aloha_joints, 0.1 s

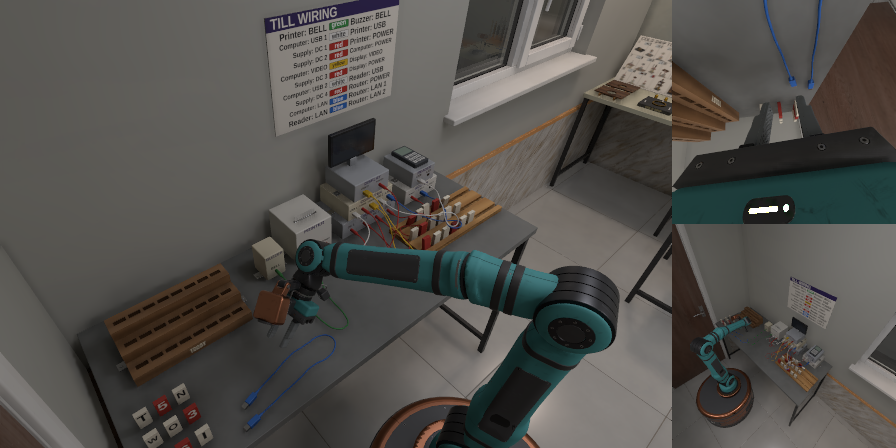R joints -37 -11 121 44 68 -97, 367 413 916, -29 59 -76, -89 -46 -2, 34. Camera -261 519 1807, 71 -29 -64, -38 -93 0
[-0.650, -0.188, 2.109, 0.766, 1.182, -1.698, 0.31]

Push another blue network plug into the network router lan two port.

[-0.807, -0.124, 2.101, 0.799, 1.135, -1.720, 0.31]
